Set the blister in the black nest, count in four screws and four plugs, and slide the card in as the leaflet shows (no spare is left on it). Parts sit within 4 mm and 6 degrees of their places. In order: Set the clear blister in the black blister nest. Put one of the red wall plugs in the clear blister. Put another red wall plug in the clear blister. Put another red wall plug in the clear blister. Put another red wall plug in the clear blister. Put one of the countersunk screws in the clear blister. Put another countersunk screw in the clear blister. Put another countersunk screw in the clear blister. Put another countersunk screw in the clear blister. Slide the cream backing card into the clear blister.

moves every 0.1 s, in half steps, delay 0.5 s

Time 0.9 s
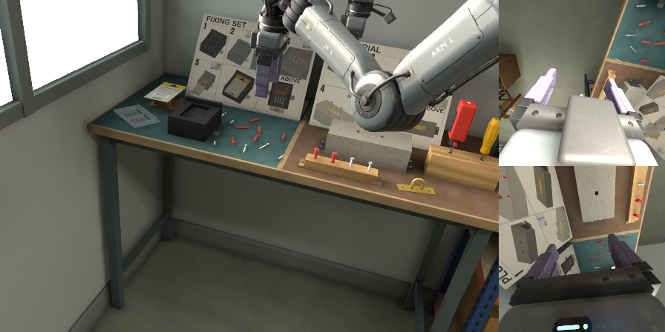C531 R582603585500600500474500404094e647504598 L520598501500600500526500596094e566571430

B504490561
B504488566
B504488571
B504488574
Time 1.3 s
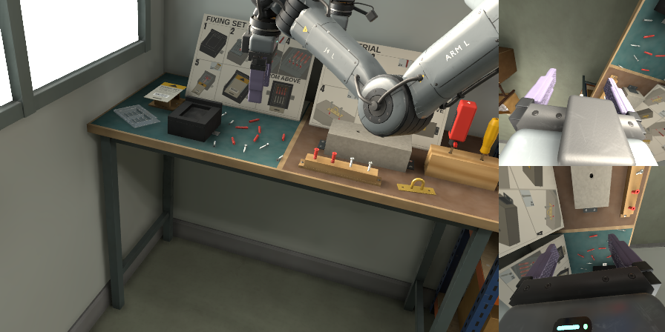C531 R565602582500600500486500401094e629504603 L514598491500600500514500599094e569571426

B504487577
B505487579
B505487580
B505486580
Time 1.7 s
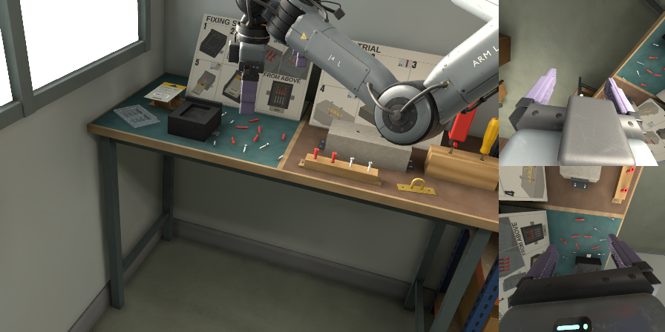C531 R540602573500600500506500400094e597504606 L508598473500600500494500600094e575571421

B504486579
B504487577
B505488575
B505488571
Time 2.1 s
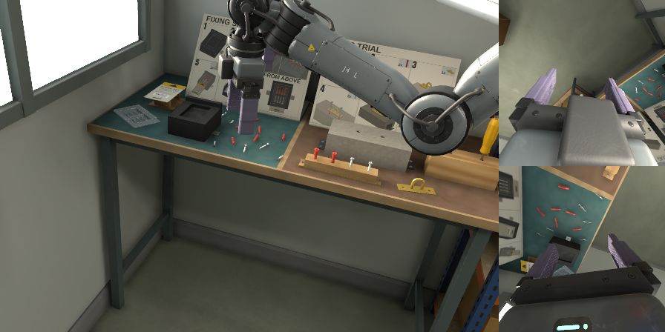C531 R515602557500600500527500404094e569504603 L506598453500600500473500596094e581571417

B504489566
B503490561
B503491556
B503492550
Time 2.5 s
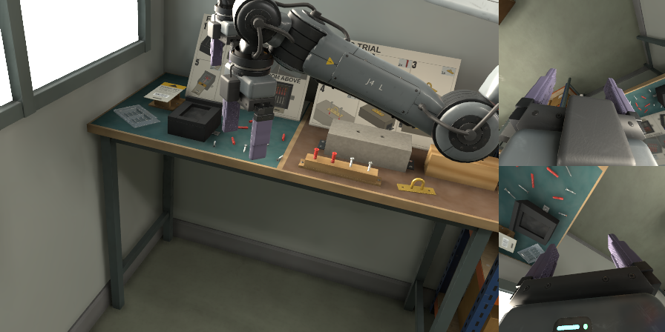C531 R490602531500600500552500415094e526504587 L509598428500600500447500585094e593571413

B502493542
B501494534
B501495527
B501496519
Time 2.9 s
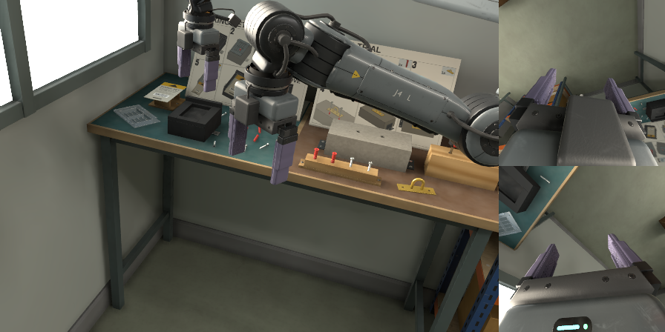C531 R477602508500600500568500427094e501504570 L516598411500600500432500573094e601571412

B501498510
hold
hold
hold
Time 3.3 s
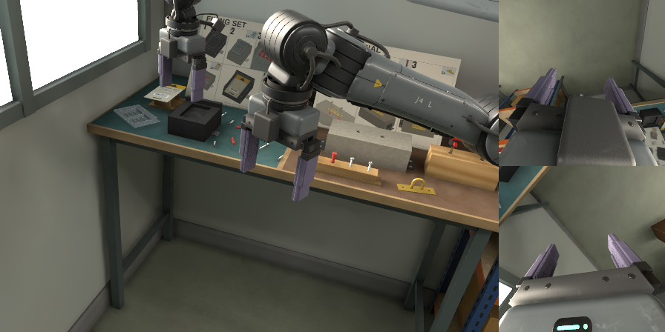C531 R472602494500600500576500435094e489504559 L521598402500600500424500565094e605571413

hold
hold
hold
R501504502500498500500
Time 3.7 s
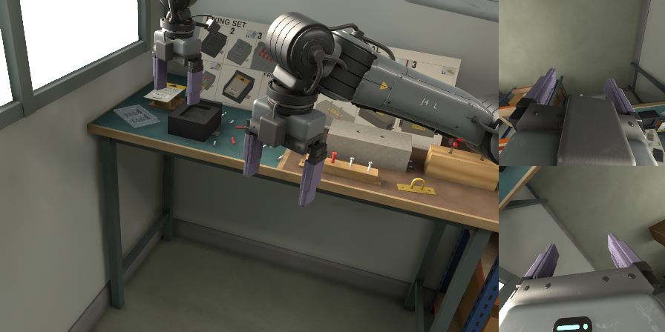C531 R471602492500600500577500436094e486504557 L522598401500600500423500564094e606571413

R501508504499496498500e499498496
R503510507501496497500e497490497
R502512510501494497500e496490495
R502516512500492496500e497490497
R502518516500492496500e497486497
R501522521500492496500e499484498 Le501498502
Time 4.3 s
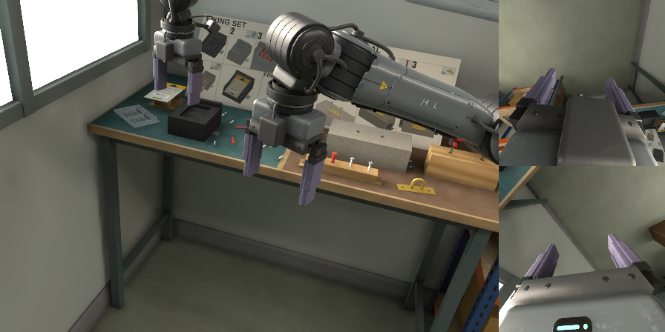C531 R471603492500600500577500437094e487504557 L522598401500600500423500564094e606571413

R499524526500490496500e499482498 Le501502502
R500500500500500500500
hold
hold
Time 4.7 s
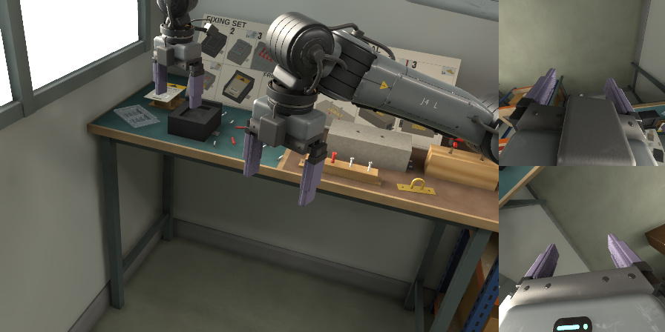C531 R472607495503600501581498441094e486501556 L522598401500600500423500564094e606570413

hold
hold
L500502494498500501500
L494508468486500509500
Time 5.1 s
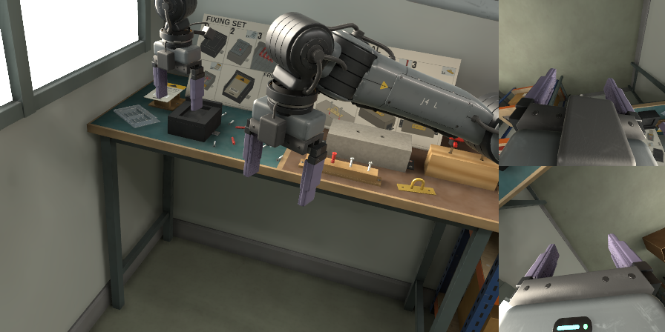C531 R472608496504600501582497443094e486500556 L522598401500600500423500564094e606570413

L488516440474500516500
L488518428471500520500
L486516430473500519500
L493510458483500513500
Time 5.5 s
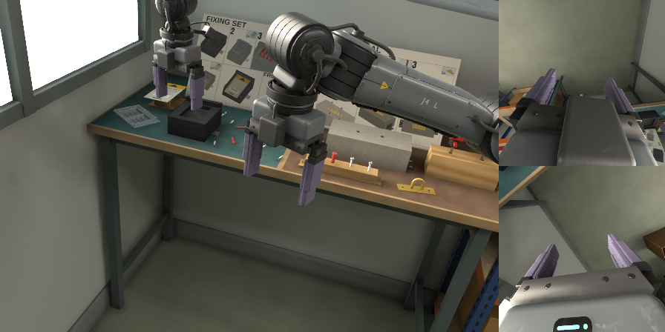C531 R472608496504600501582497443094e486501556 L522598400500600500423500564094e606570413

hold
hold
hold
hold
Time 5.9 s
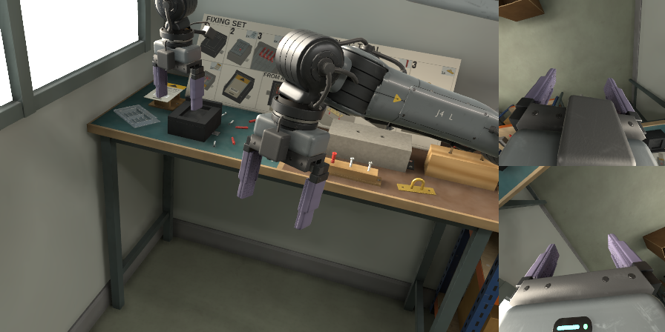C531 R472608496504600501582497443094e486501556 L519602386487597479423503564094e612572405

hold
R501504504500498500500
R501506508
R500508511501496497500
R499512513500494496500
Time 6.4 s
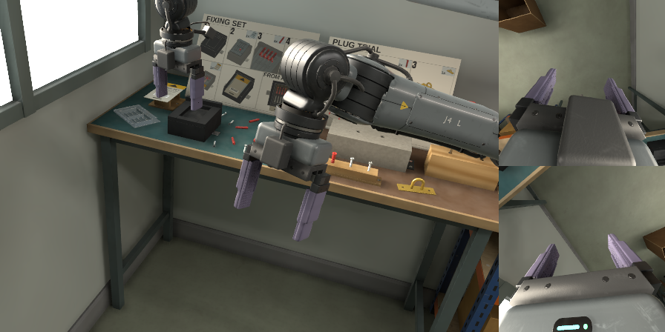C531 R472608496504600501582497443094e486501556 L519602384485596477423503564094e613572405

R499514520499494498500e500484496
R495514527499492498500e499478498 Le501494502
R495516532501492497500e499480498
R495518538501492497500e502480499 L500500500e501506497
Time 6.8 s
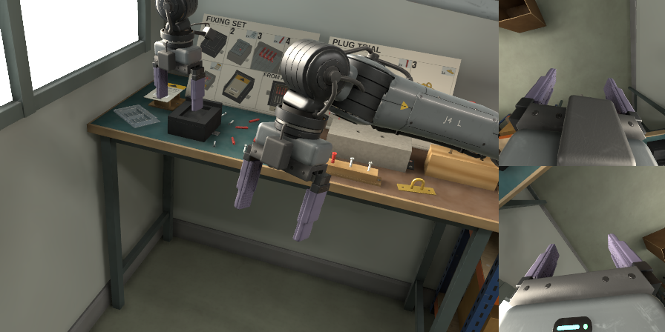C531 R472609498505600501583497444094e486499556 L519602384485596477423503563094e613572405

R492516548499490498500e503476503 Le499500496
R490514553499490498500e507476506
R489514562500492500500e506472504
R488512569500492500500e510472509
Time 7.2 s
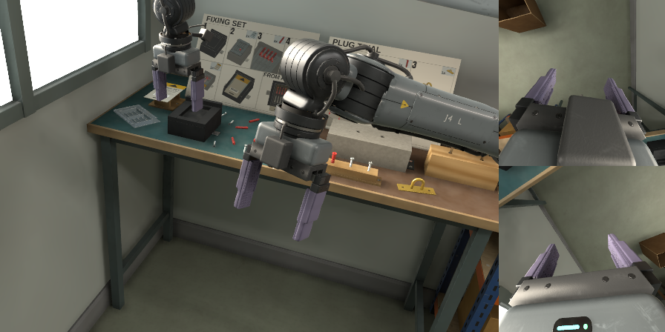C531 R471612503507600502586495449094e486497556 L519602384485596477423503563094e614571405

R488510575500492500500e514474514
R490508581498492501500e516470515
R490502587499492503500e515470511
R492500591501494504500e519472516
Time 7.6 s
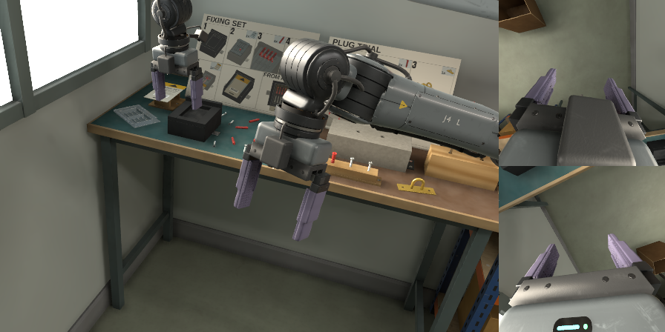C531 R469616515508600502589494455094e487490556 L519602384485596477423503564094e613572405

R497498593499494503500e522476519
R501496594499494503500e526476522
R505492592500494504500e525478521
R510492588500496504500e525480521
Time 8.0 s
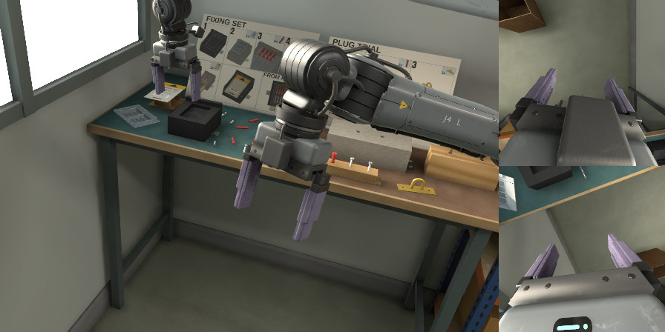C531 R467618533507600502592494461094e490484559 L519602384485596477423503564094e613572404

R515492584499496503500e525484521
R517492579497496503500e524486519
R519492572498496505500e524490519
R522492562e523490517
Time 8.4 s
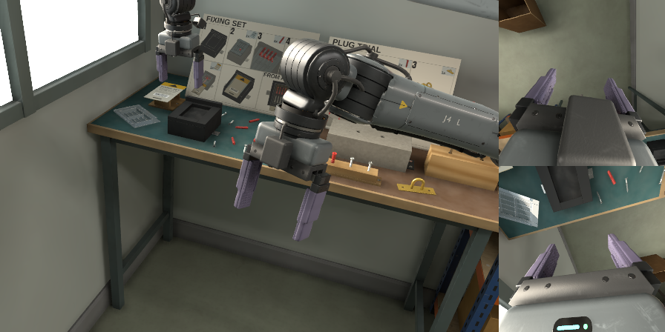C531 R466617554505600502594496466094e495479564 L519602384485596477423503564094e613572405

R521494554499498503500e520492514
R520494546499498503500e518494513
R516496537501498502500e515496511
R512498525e509498507
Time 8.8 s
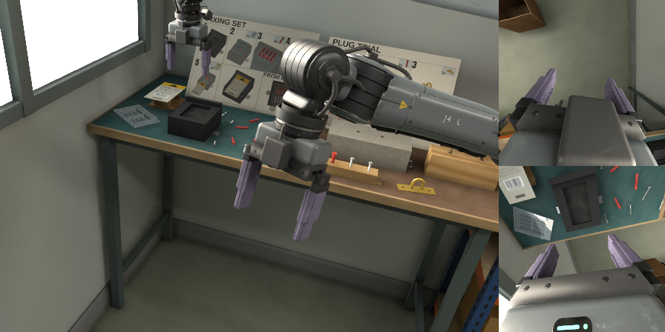C531 R470615570502600501595498468094e499477567 L519602384485596477423503564094e613572405

R508498516500498500500e506498504
hold
R501500502
hold
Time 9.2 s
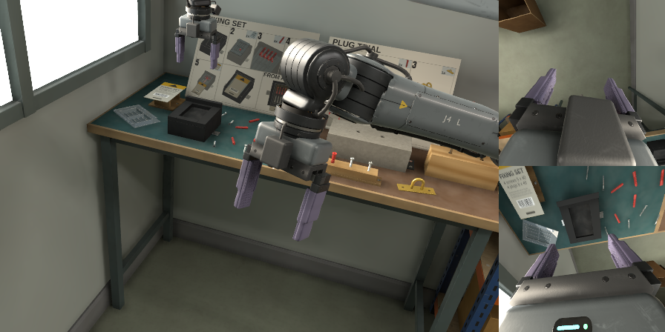C531 R474614582500600500595500470094e504475570 L519602384485596477423503564094e613572404

hold
hold
R500504500 L500504500
R500514500e500514500 L500514500e500516500
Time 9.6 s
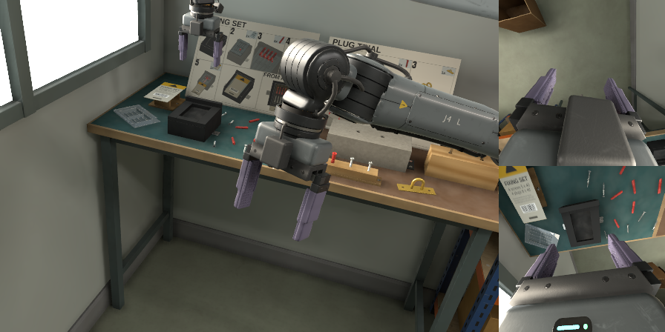C531 R475614585500600500596500471094e506475572 L519602384485596477423503563094e613572405

R500530500e503530501 L500530500e499532498
R502542499e500542500 L500542500e500542500
R500550500e496548500 L500550500e503544501
R500548500e497548499 L500550500e503544501
R500544500e500544500 L500544500e502542499
R500542500e500540500 L500540500e502540499
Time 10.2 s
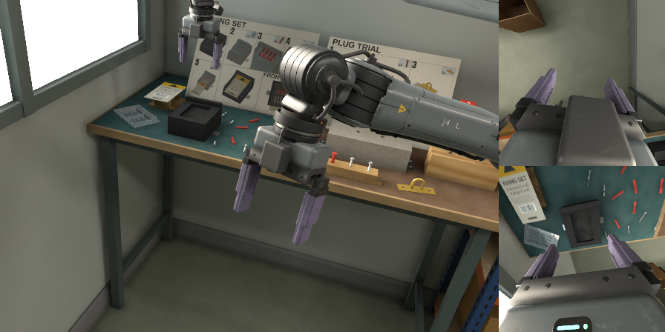C531 R475616585500600500596500471094e505476572 L519604384485596477423503563094e613573405

R500540500e500540500 L500540500e502540499
R500538500e500538500 L500540500e500540500
R500538500e500538500 L500540500e500540500
R500534500e504534500 L500532500e499538498
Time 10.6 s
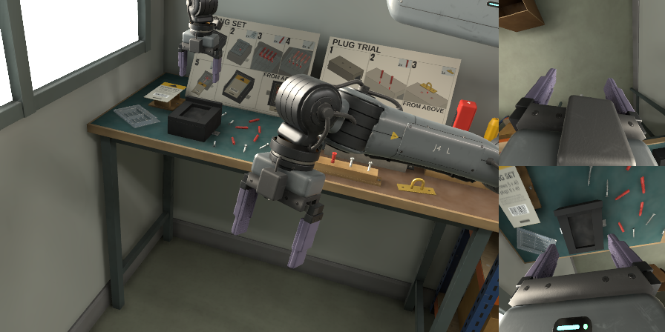C531 R476627585500600500596500471094e505487572 L519615384485596477423503563094e614583405

R500520500e507522502 L500518500e499530496
hold
hold
hold
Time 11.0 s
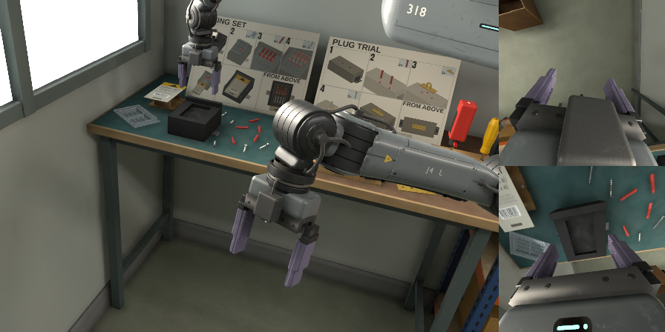C531 R475636585500600500596500471094e505496572 L519624384485596477423503563094e614592405

hold
L500502500
hold
hold
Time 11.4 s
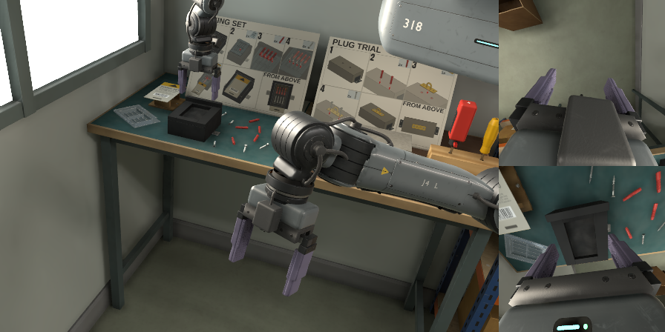C531 R475639585500600500596500471094e506501572 L519627384484596477423503564094e613598404

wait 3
R467508498500480500500
R433518498500458500500
R407524497500442500500
R392528496500432500500
R387536496500430500500
